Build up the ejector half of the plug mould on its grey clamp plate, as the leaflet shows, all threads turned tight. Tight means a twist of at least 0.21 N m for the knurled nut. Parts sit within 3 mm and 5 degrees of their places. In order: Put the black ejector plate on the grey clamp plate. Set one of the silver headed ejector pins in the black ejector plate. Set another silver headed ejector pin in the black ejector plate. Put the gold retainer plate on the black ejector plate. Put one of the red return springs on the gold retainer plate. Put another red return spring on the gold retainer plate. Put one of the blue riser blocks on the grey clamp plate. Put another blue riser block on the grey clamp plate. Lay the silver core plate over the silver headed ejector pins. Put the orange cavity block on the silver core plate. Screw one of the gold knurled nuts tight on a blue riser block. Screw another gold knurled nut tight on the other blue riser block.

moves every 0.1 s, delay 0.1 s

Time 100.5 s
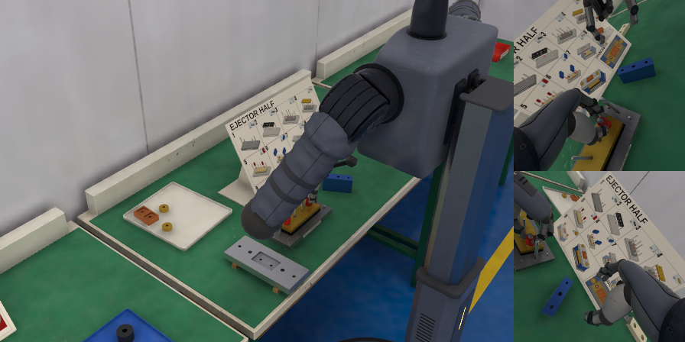C535 R565744644499600500402499518070t515504624i524589625m506589625r490541566l479539560e650647659 L541762597503600504528503404011t515468624i524442626m506442625r490457556l478458551e505705501

Lt502482494m500506497
hold
Lt501486496i498509497m500505498
L500500500t500495499i499503499m500502500
L500499500t500501500i500499500m500499500
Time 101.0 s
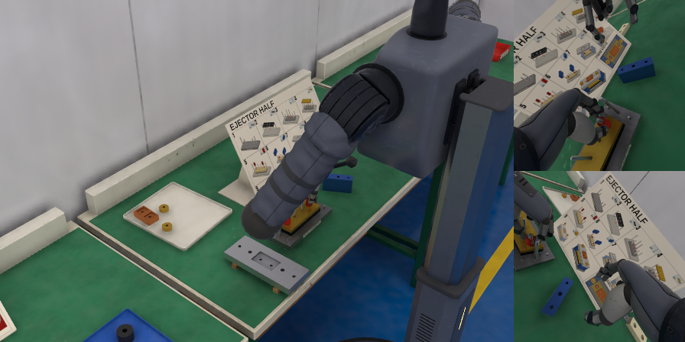C535 R565744644499600500402499518070t515504624i524589625m506589625r490541566l479539560e650647659 L541763597503600505528504404011t514468624i524442626m506441625r490457556l478458551e505705501

Lt500502500i500498500m500498500
Lt501503500i500497500m500497500
R500500500 Lt501504500i500496500m500496500
Lt501508500i500489499m500491500r500500503l501502502
Lt500505500i500491499r500501504l500502505
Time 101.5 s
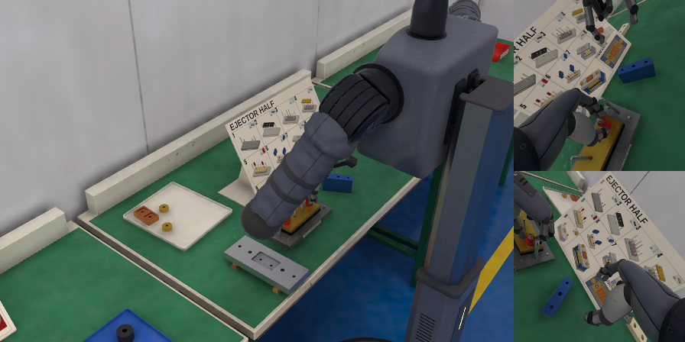C535 R565744644499600500402499518070t515504624i524589625m506589625r490541566l479539560e650647659 L541762597503600504528503404019t515472625i524438626m506438625r490457556l478458551e505705501

Lr500502507l501502505
Li500499500r500501504l500501502
R500501499t500497500i500504500m501504500 L500499500t500499500r500500503l500500502
R500504494t500488500i500512500m501512500 L500492500r500500502l500500502e495497501
R501509487t500485499i499513500m500516500 L500484499r500500502e493495502
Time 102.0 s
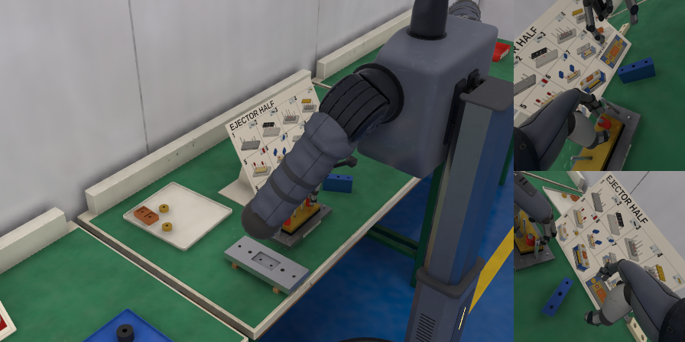C535 R565745644499600500402499518072t515503624i524590625m506590626r490541566l479539560e650647659 L541762597503600505528503404032t515477625i524430625m506430625r490459563l478461556e505705501

R501515478t500488499 L499474500r500500502l500500502e492494502
R501519473500499501500i500505499 L497466500500499500500e491494504
R502523475 L491459501500498500500r500501501l501500501e488492505
R502525480 L483455502499497500500r500501501l501500501e485488507
R500522489 L474457503499496501500e482485506
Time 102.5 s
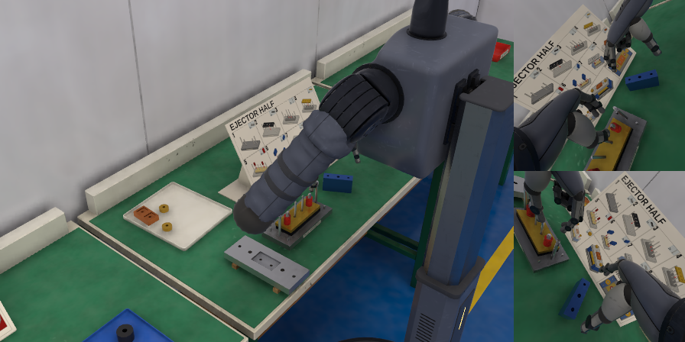C535 R566754633499600500402499517096t515488623i524605625m506606626r490541566l479539560e647656658 L539747597503600505530504405031t515476625i524430625m506430625r490459565l478461559e500702503

R500516497 L465463504499495501500e480483504
R500508500 L459470504498495500500e479482501
L455475504498495500500e479481498
R500500500 L453478504499495501500e481481497
L452479505499495501500e482481497
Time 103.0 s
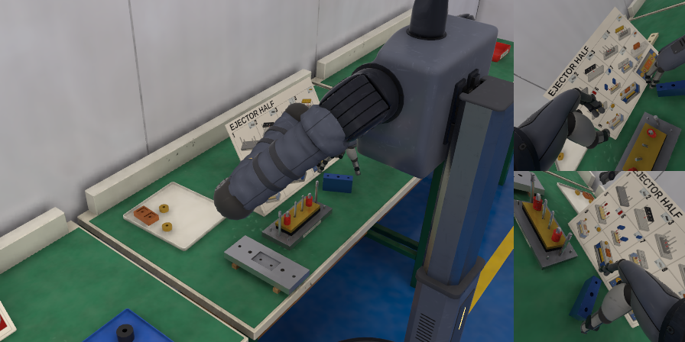C535 R566761630499600500402499517096t515488623i524605624m506606626r490541566l479539560e644661657 L519728599502600503538502407031t515476625i524430625m506430625r490460566l479461560e489693504

L453479505499495501500e484480498
L453479505499495501500
L454479505499496501500
L458481504499497500500
L468486503500497500500
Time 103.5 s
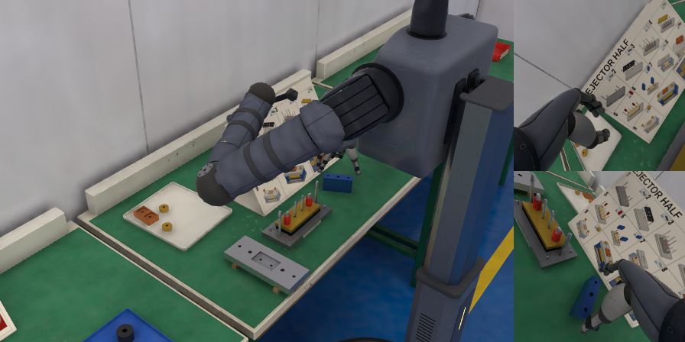C535 R566761630499600500402499517096t515488623i524605624m506606626r490541566l479539560e644661657 L494716601500600501546501411031t515476625i524430625m506430625r490460566l479461560e480682503

L478491502500498501500
L489495501
hold
hold
R500508500501500500500
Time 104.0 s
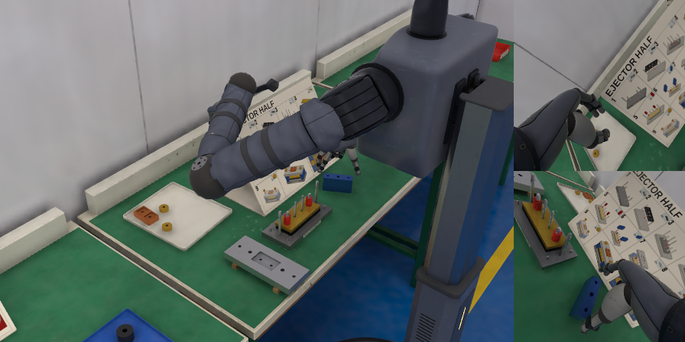C535 R566761630499600500402499517096t515488623i524605624m506606626r490541566l479539560e644661657 L483712602499600500548500412031t515476625i524430625m506430625r490460566l479461560e478679503

R499515500
R499516499
R500512500
R501507500
hold
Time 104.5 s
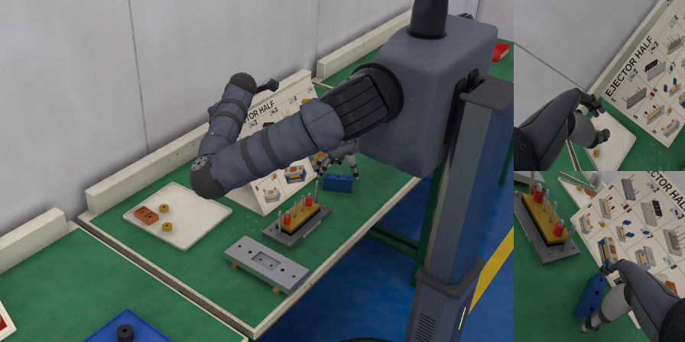C535 R566767630499600501402499517096t515488623i524605624m506606626r490541566l479539560e642666656 L483712602499600500548501412031t515476625i524430625m506430625r490460566l479461560e478679503

R500500499
hold
hold
hold
Rt500513502i500492501m500492500
Rt500516502i500488501m500488500
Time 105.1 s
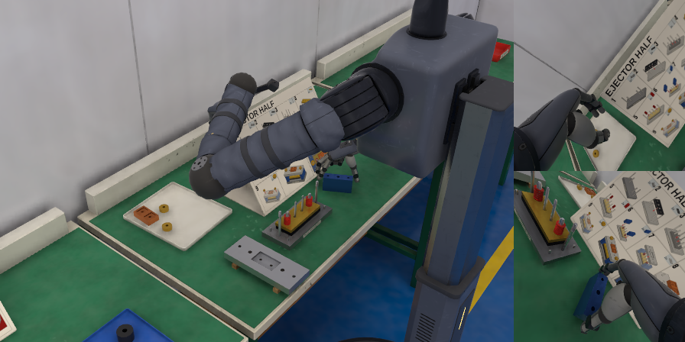C535 R566768630499600501402499517096t515488623i524605624m506606626r490541566l479539560e642666656 L483712602499600500548501412031t515476625i524430625m506430625r490460566l479461560e478679503

Ri500487501m500489500
Rt500501500i500499500m500501500
Rt501516502i499494502m500495500r500500499l500500499
Rt501532501i499487502m500487500r500500497l500500497
Rt502542498i499479502m500481499l501500497
Rt502540498r500500497
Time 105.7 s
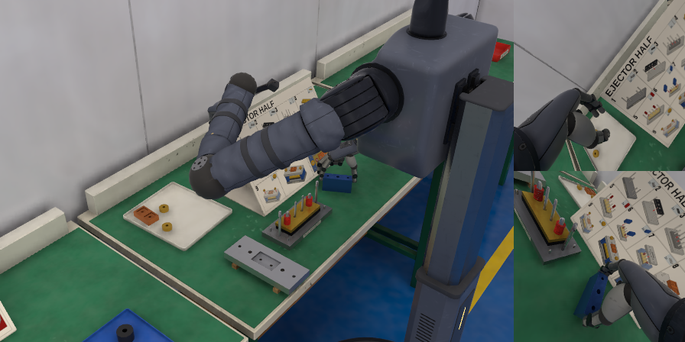C535 R566768630499600501402499517087t515497624i524599625m506599625r490541564l479539559e642666656 L483712602499600500548501412031t515476625i524430625m506430625r490460566l479461560e478679503

Rt502541498i499478502m500480499r500500497l501501497
hold
Rr500500497l500500498
Rt502541497r500500497l500500498
hold
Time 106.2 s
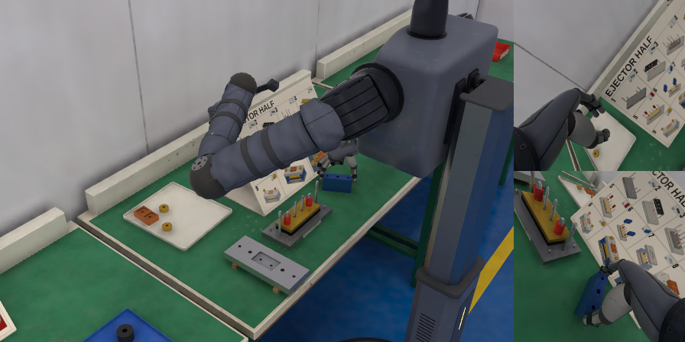C535 R566768630499600501402499517086t515497625i524599625m506599625r491541560l479539554e642666656 L483712602499600500548501412031t515476625i524430625m506430625r490460566l479461560e478679503

R500497495
R500493486500501500500r499501498l500501499e498500501
R501487473500503500500e497502500
R501481462500504500500e497506498
R501478454500505500500m499479499r500501499l500501499e494512496
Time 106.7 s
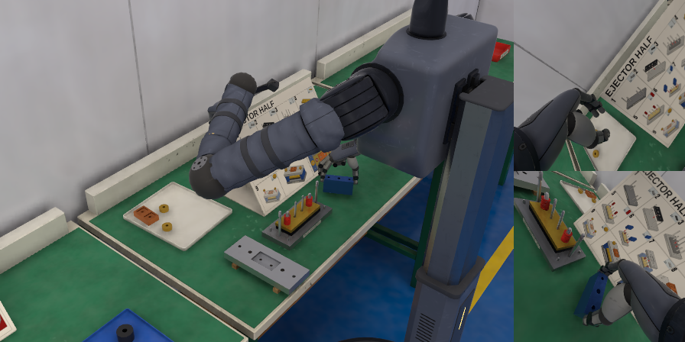C535 R566764622499600501402499520086t515498625i524599625m507599625r490541557l479541552e642667656 L483712602499600500548501412031t515476625i524430625m506430625r490460566l479461560e478679503

R500477452500506500500e490518494
R498476452500507500500e485523492 L500500499
R494475453500507500500e478527489
R490475455500508500500e471531486
R485474457500508500500e464534481
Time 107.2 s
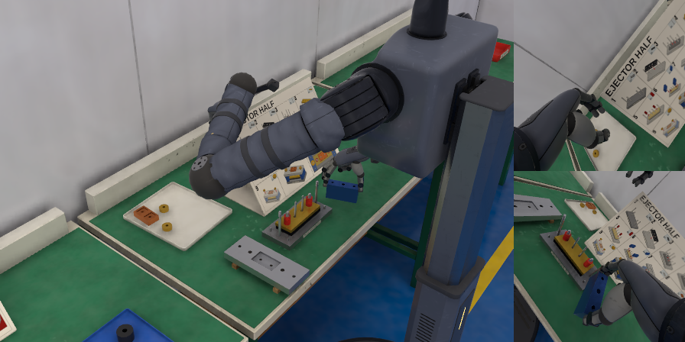C535 R565751596498600501405498532086t515498625i524599625m506599625r490542556l478541551e635677652 L483712602499600500548501412031t515476625i524430625m506430625r490460566l479461560e478679503

R479473459500508500500e458535477
R473473463500508500500e452532472
R467473470500508500500e450526470
R461474476500508500500e450519470
R457475482500508500500e451512472
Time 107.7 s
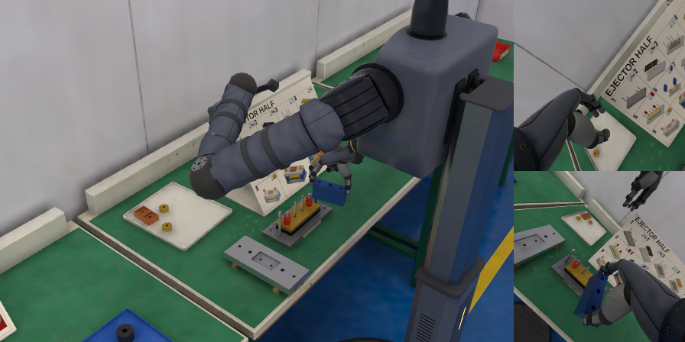C535 R551737576498600500412498547086t515498625i524599625m506599625r490542556l478541551e612694639 L483712602499600500548501412031t515476625i524430625m506430625r490460566l479461560e478679503

R455476487500507500500
R453479489501507500500
R451483489501507500500
R457498490500506501500e470498478
R468519493500505501500e485501485
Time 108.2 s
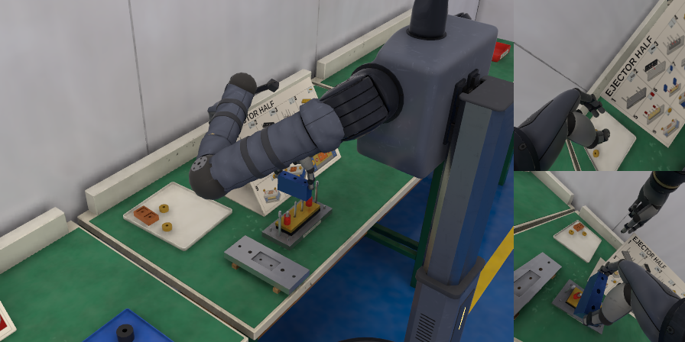C535 R525727569499600501419499559086t515498625i524599625m506599625r490542556l478541551e587698623 L483712602499600500548501412031t515476625i524430625m506430625r490460566l479461560e478679503

R481528497500503501500e497504490
R493525499500502501500e503505495
R500517500
hold
hold
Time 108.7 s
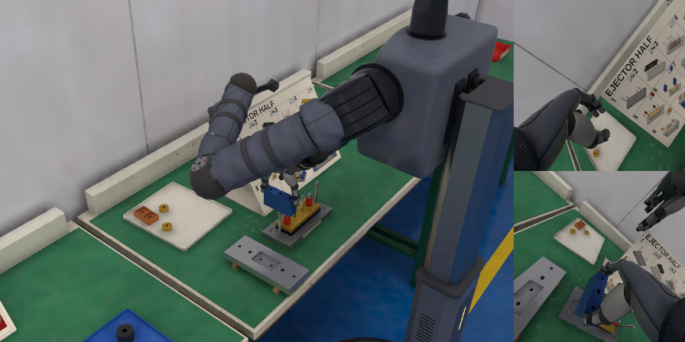C535 R518738568499600501422498562086t515498625i524599625m506599625r490542556l478541551e584699618 L483712602499600500548501412031t515476625i524430625m506430625r490460566l479461560e478679503

hold
R501501500
R501503501499500500500
R501504501
R500504500
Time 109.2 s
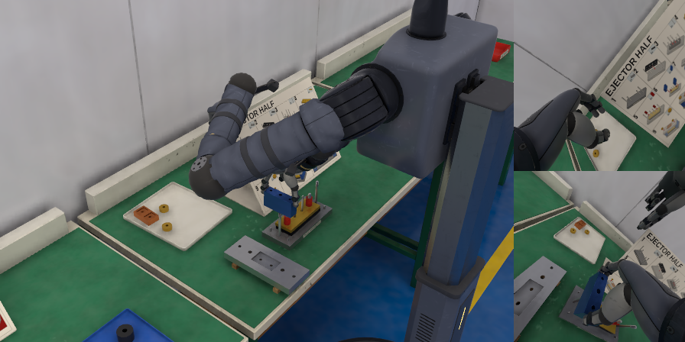C535 R518740568499600500422499562086t515498625i524599625m506599625r490542556l478541551e585700618 L483712602499600500548501412031t515476625i524430625m506430625r490460566l479461560e478679503

R500504499
R500504499
R501504500
R501504500
R500504500
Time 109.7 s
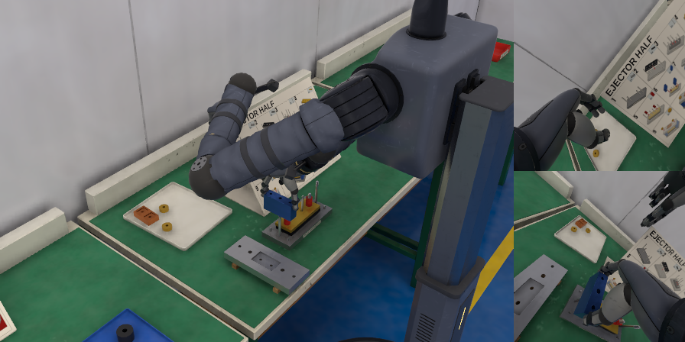C535 R518742568499600500422499562086t515498625i524599625m506599625r490542556l478541551e586700618 L483712602499600500548501412031t515476625i524430625m506430625r490460566l479461560e478679503

R500504500
R500504500
R500504500
R500504500
R501504500
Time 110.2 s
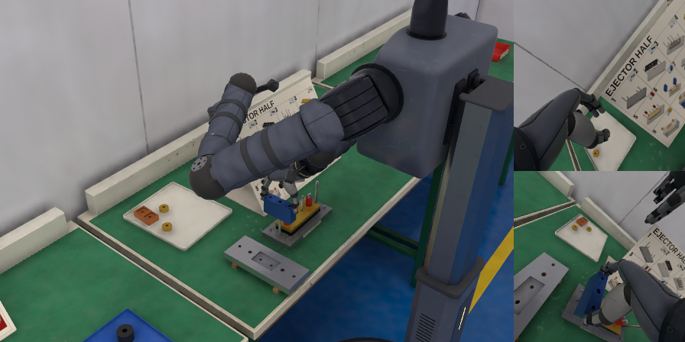C535 R518745568499600500422499562086t515498625i524599625m506599625r490542556l478541551e587701617 L483712602499600500548501412031t515476625i524430625m506430625r490460566l479461560e478679503

R501503500
hold
hold
R501509500
R501517500
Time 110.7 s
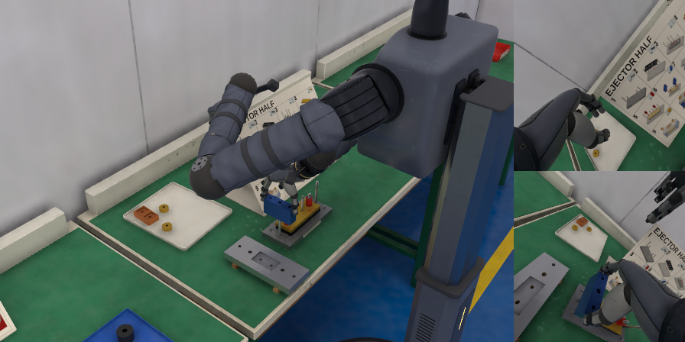C535 R518746568498600500422498562086t515498625i524599625m506599625r490542556l478541551e587701617 L483712602499600500548501412031t515476625i524430625m506430625r490460566l479461560e478679503

R500518500499501500500e502502498
R500516500
R500517500
R500518500
R500516500
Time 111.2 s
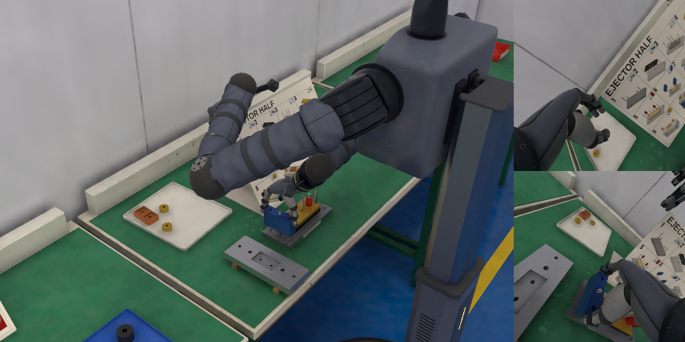C535 R518757568499600500422499563086t515498625i524599625m506599625r490542556l478541551e589703616 L483712602499600500548501412031t515476625i524430625m506430625r490460566l479461560e478679503

R500515500
R500511500
R500506500
R501502500
R501501500
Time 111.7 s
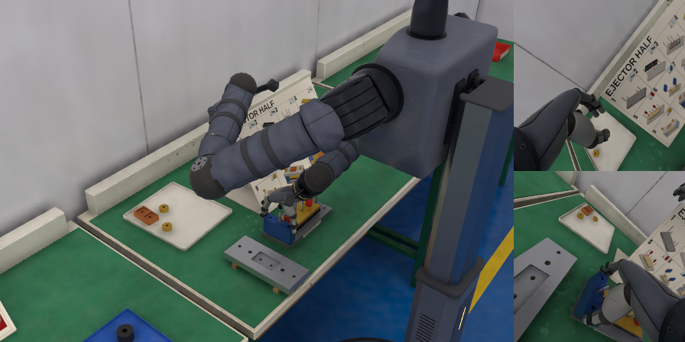C535 R518763568498600500422499563086t515498625i524599625m506599625r490542556l478541551e590704614 L483712602499600500548501412031t515476625i524430625m506430625r490460566l479461560e478679503

Rt501540498i498477502m500479499r500501499
hold
R500502500t501530500i498483502m500484500r500501500
R500501500t500510501i500494501m500495500r500500501
R501500500t500499500i500501500m500501500r500499500
R501499500t500498500i500502500m500502500r500499500
Rt500498500m500503500
R500499500t500498500m500504500
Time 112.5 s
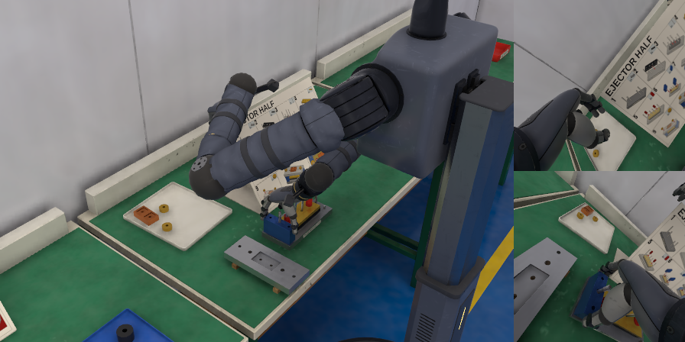C535 R518763568499600500422499563091t515495624i524601625m506601625r490542556l478541551e590705614 L483712602499600500548501412031t515476625i524430625m506430625r490460566l479461560e478679503

Rt500494499i500503500m500505500r500499504l500500503
Ri500504499l500499503
Rt500496499i500504499r500499507l501498506
Ri500502500
Rr500500504l500500503
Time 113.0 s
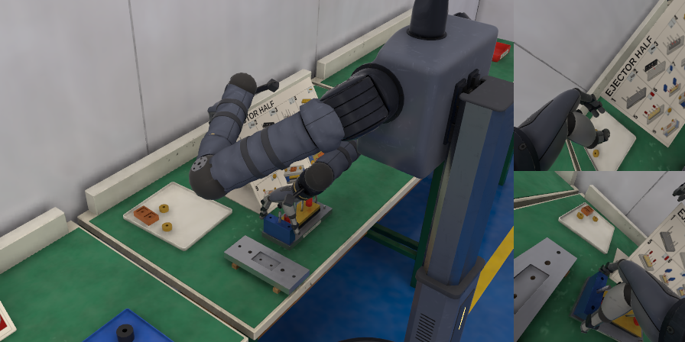C535 R518763568499600500422499563096t515488623i524606624m506606625r490541561l478540555e590704614 L483712602499600500548501412031t515476625i524430625m506430625r490460566l479461560e478679503

Rl500500502e508506493
Rr500500502e520515484
R501500499e526518477
Re526517474
Rl500500501e525515472
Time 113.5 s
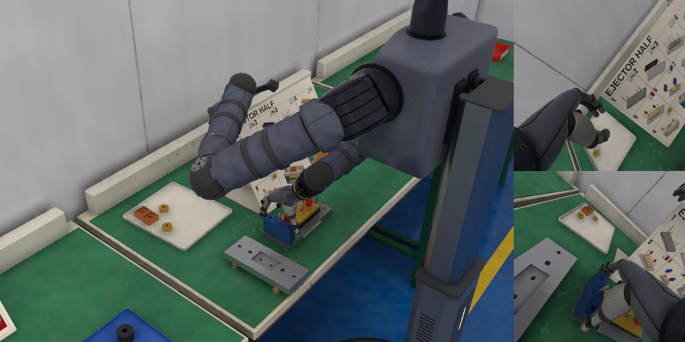C535 R518763568499600499422500563096t515488623i524606624m506606625r490540566l479539559e597709608 L483712602499600500548501412031t515476625i524430625m506430625r490460566l479461560e478679503

Re524513470
Re522511467
R500498500e518508471 L499499499
R501492500e508503487 L496494495500503500500
R501483501501499500500e500500501 L492489491500507500500
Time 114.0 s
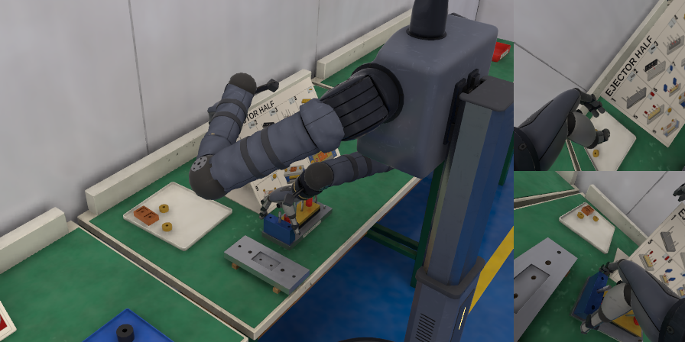C535 R518763568499600499422500563096t515488623i524606624m506606625r490540566l478539560e609716592 L483712602499600500548501412031t515476625i524430625m506430625r490460566l479461560e478679502

R501474503501497500500e498499508 L489485488500511500500
R504468508500495500500 L487483485500514500500
R511469521500492500500 L487481484500516500500
R518475533500489500500 L488481485500516500500
R522486542500486500500 L488482486499516500500
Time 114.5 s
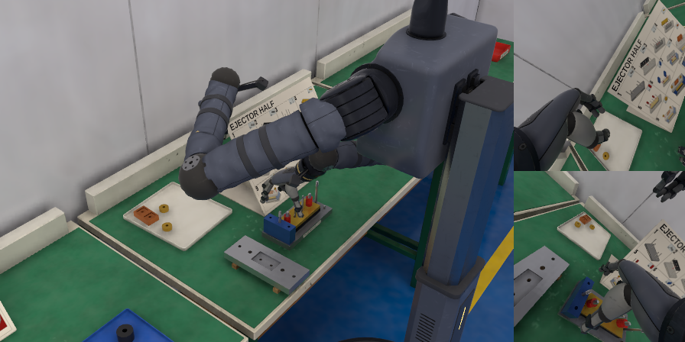C535 R520749572499600500418499557096t515488623i524606624m506606625r490540566l478539560e611715598 L477704595499600500528501404031t515476625i524430625m506430625r490460566l479461560e474671493

R524495546500485500500 L488483487499516500500
R525500547500484499500 L487483487500516499500
R524500547500483499500 L488484486500514499500
R523499546500483500500 L490487488500510500500
R524500545499483500500 L493491491500507500500
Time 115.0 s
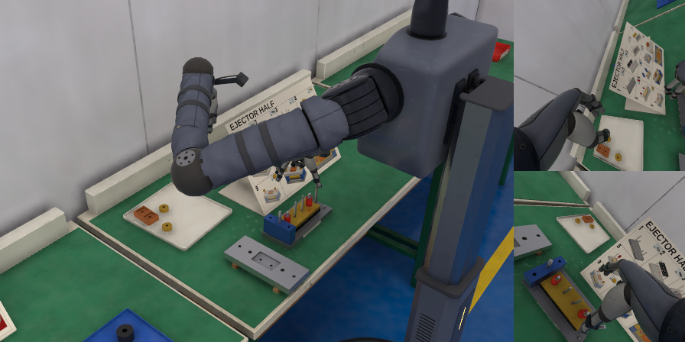C535 R533745597499600500405499530096t515488623i524606624m506606625r490540566l478539560e630706624 L470694587500600500499500400031t515476625i524430625m506430625r490460566l479461560e471664486

R524500544499482500500 L497495496
R523500544500482500500
R522500543500482500500 L500500500500500500500
R522500542499482499500
R522500542499483499500
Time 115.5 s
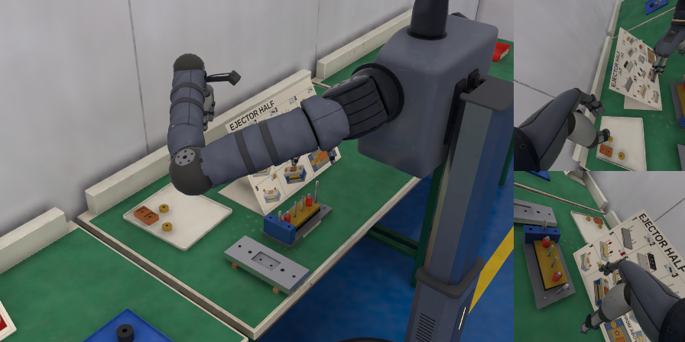C535 R546745621499600500400499496096t515488623i524606624m506606625r490540566l478539560e646684645 L469692585500600500493500400031t515476625i524430625m506430625r490460566l479461560e471662484

R522499542500483500500
R523499542500482500500
R523500543500482500500
R523500544500482500500
R524499544499482500500
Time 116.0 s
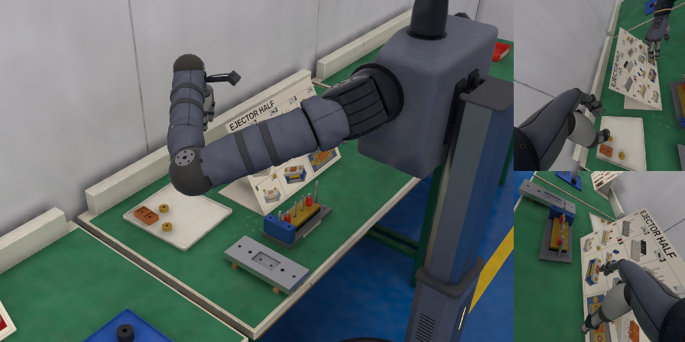C535 R558745644500600501407500464096t515488623i524606624m506606625r490540566l478539560e652665653 L469692585500600500493500400031t515476625i524430625m506430625r490460566l479461560e471662484

R523499544499482500500
R524499545500482500500
R524499545500483500500
R523499545500484500500
R523500544500486500500
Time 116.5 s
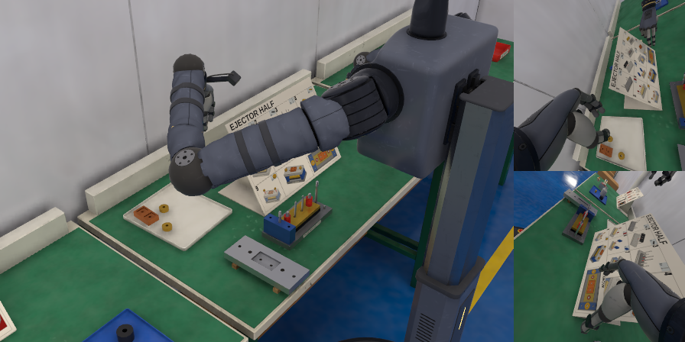C535 R571744669500600500423500436096t515488623i524606624m506606625r490540566l478539560e651664654 L469692585500600500493500400031t515476625i524430625m506430625r490460566l479461560e471662484

R521500540501488500500
R516500530501491499500
R510500519501495499500
R505501509
R501501502500499499500
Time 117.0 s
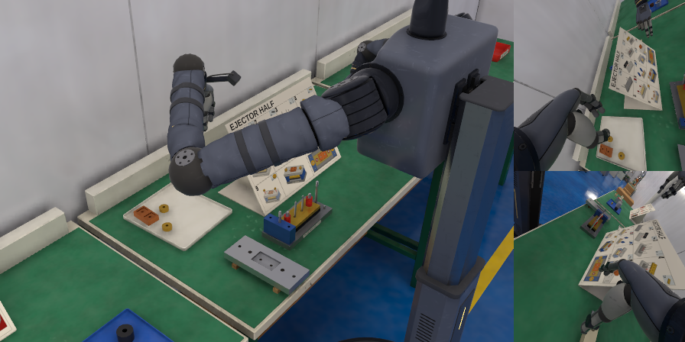C535 R581744688499600500437499423096t515488623i524606624m506606625r490540566l478539560e642667656 L469692585500600500493500400031t515476625i524430625m506430625r490460566l479461560e471662484

R500500500
hold
B500500499
B500500494
B500500484
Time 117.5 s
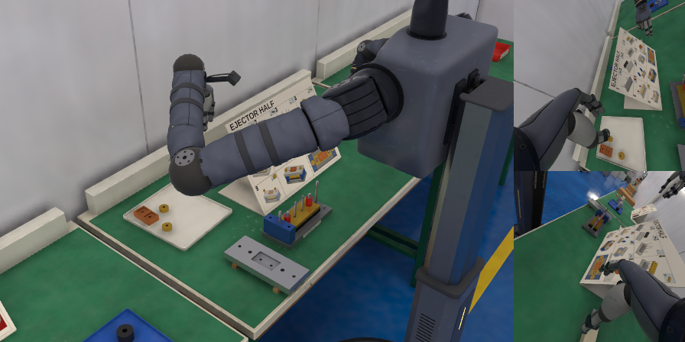C535 R582744689500600500437500422096t515488623i524606624m506606625r490540566l478539560e641667656 L469692585500600500493500400031t515476625i524430625m506430625r490460566l479461560e471662484

B500500473
L501500501 B500500463
R502500501 L502500502 B500500454
B500500445
B500500438
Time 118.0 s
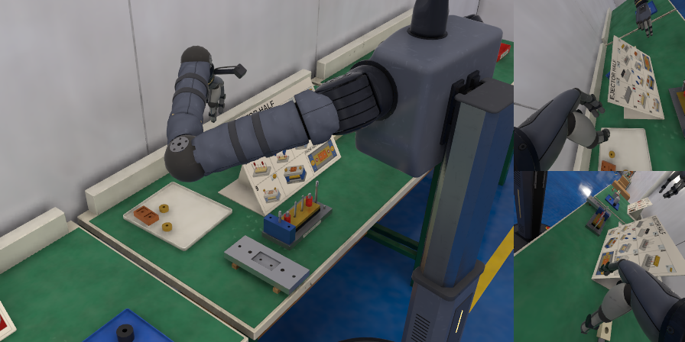C535 R599744690500600500429500429096t515488623i524606624m506606625r490540566l478539560e655667650 L476692599500600501482500402031t515476625i524430625m506430625r490460566l479461560e467662499

R501500499 B500500432
B500500427
R501500500 B500500423
L501500501 B500500422
B500500421
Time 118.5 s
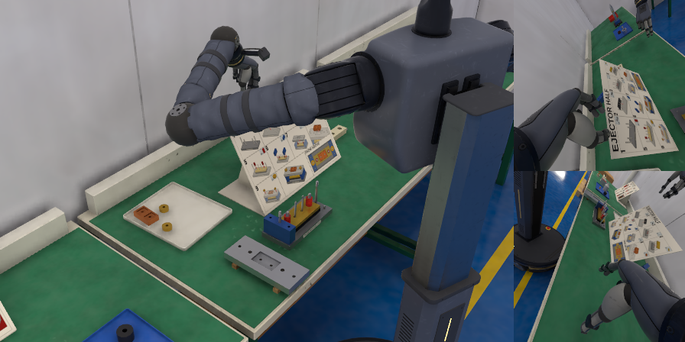C535 R642744683500600500413500450096t515488623i524606624m506606625r490540566l478539560e685667631 L499692629500600500457500410031t515476625i524430625m506430625r490460566l479461560e464662534

B500500422
L500499499 B500500425
B500500429
B500500434
L499500499 B500500440
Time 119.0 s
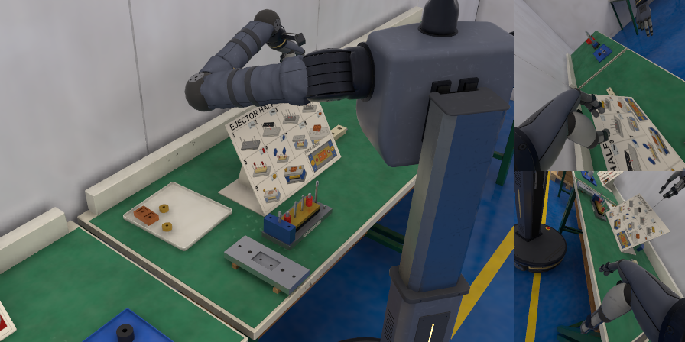C535 R685744664500600500403500477096t515488623i524606624m506606625r490540566l478539560e711667602 L532692653500600500433500426031t515476625i524430625m506430625r490460566l479461560e471662573

B500500448
B500500457
R498499500 B500500467
L498500500 B500500477
R499500501 B500500487
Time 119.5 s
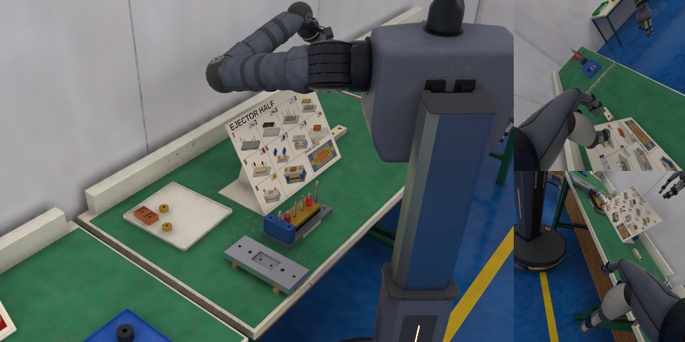C535 R708744646500600500400500496096t515488623i524606624m506606625r490540566l478539560e723667579 L556692663500600501420500440031t515476625i524430625m506430625r490460566l479461560e481662595

R499500501 L497500500 B503500496
Re501496501 B512500500
B525500501
R500501504500500500500 B538500500
L501503506 B549500500
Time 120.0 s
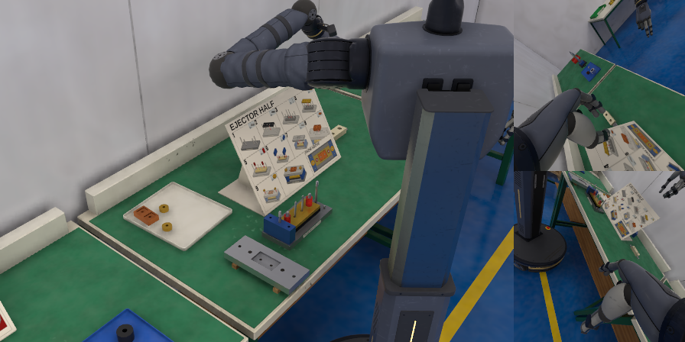C535 R711743648500600501400500498096t515488623i524606624m506606625r490540566l478539560e724666582 L558691668500600501419501442031t515476625i524430625m506430625r490460566l479461560e483662603

B556500500
B559500500
B558500500
B553500500
L500499498 B544500500
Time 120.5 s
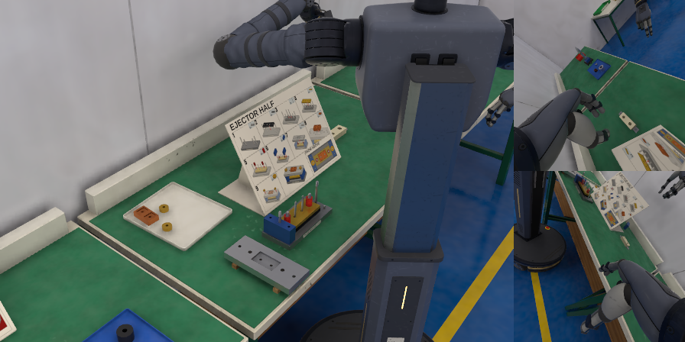C535 R711744679500600500400500498096t515488623i524606624m506606625r490540566l478539560e725666612 L559692700500600500419500442031t515476625i524430625m506430625r490460566l479461560e483662633

B533500500
R500499497 B519500500
hold
B500500505
B499500512
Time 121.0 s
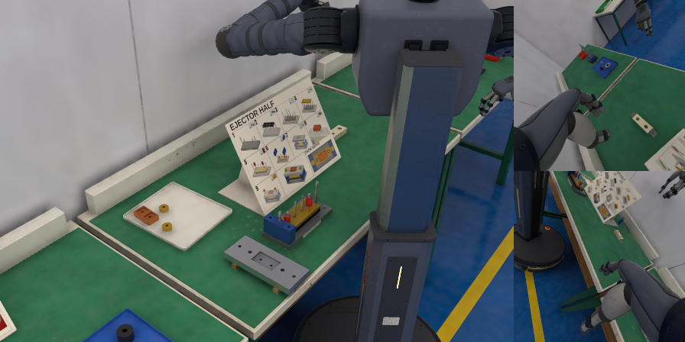C535 R712745695500600500400500498096t515488623i524606624m506606625r490540566l478539560e725666627 L560692716500600500419500442031t515476625i524430625m506430625r490460566l479461560e484662648

B500500521
L498502503 B500500528
R498501503 B500500535
B500500541
B500500548
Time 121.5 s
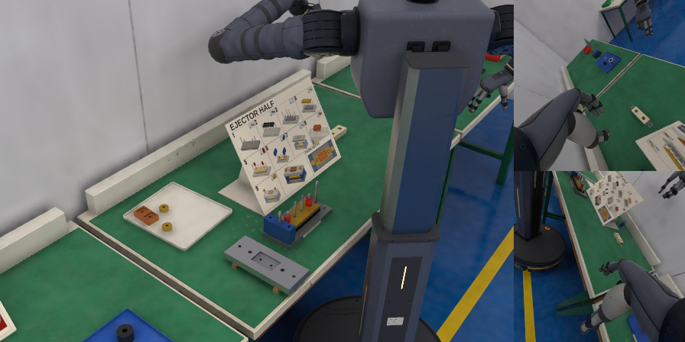C535 R702745703500600500401500490096t515488623i524606624m506606625r490540566l478539560e721666637 L548692711500600500424500435031t515476625i524430625m506430625r490460566l479461560e478662638

B500500554
R499499500 L499500499 B500500559
R499500502 B500500564
B500500568
B500500572
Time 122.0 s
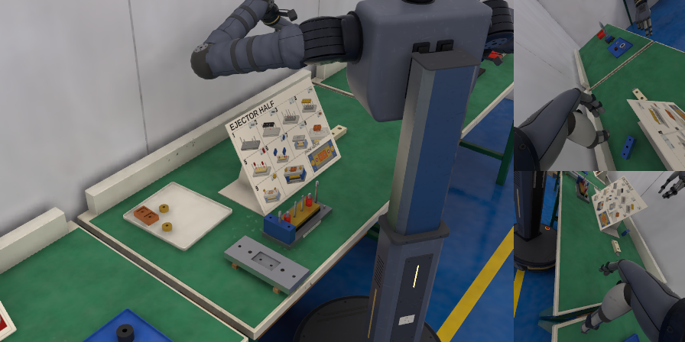C535 R673744722500600500405500469096t515488623i524606624m506606625r490540566l478539560e705666662 L522692697500600500439500421031t515476625i524430625m506430625r490460566l479461560e468662611

B500500576
B500500579
R499500499 L499499499 B500500581
B500500582
B500500583
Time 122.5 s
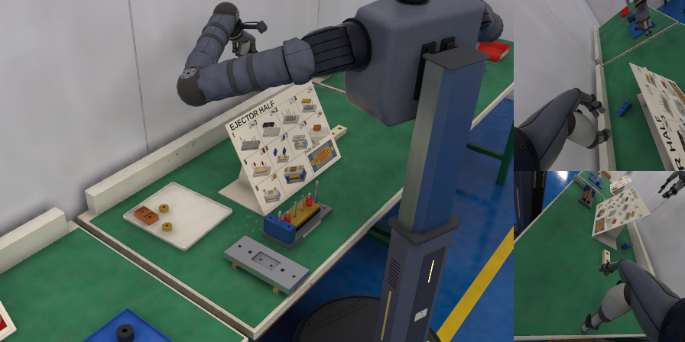C535 R628744737500600500418500443096t515488623i524606624m506606625r490540566l478539560e677666689 L491692669500600500465500406031t515476625i524430625m506430625r490460566l479461560e465662572

B500500583
B500500583
B500500582
B500500580
B500500577
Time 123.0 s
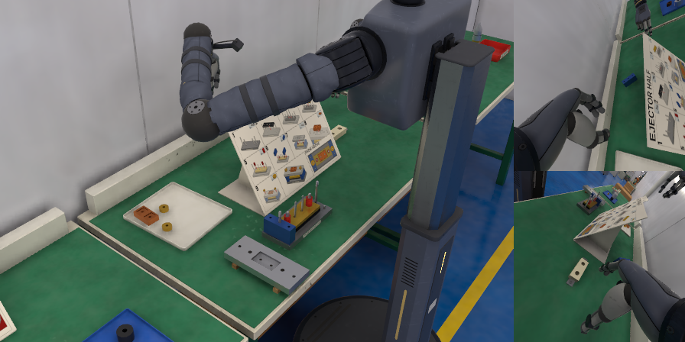C535 R577744738500600500440500420096t515488623i524606624m506606625r490540566l478539560e638666708 L468692631500600500496500400031t515476625i524430625m506430625r490460566l479461560e474662530

B500500574
L501500500 B500500570
B500500565
B500500560
R501500501 L500500501 B500500556
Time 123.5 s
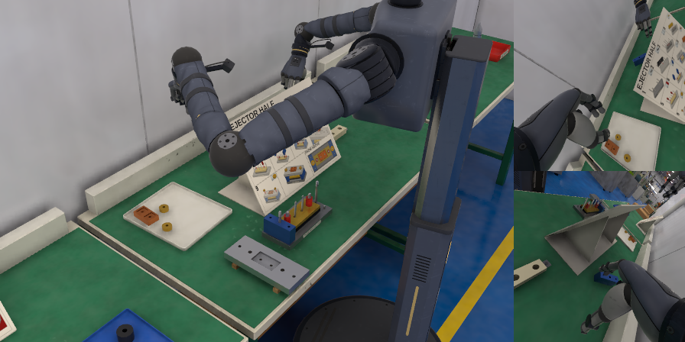C535 R535744726500600500464500407096t515488623i524606624m506606625r490540566l478539560e602666713 L459692593500600500523500403031t515476625i524430625m506430625r490460566l479461560e492662498

B500500550
B500500543
B500500536
L501499501 B500500530
R501500501 B500500523
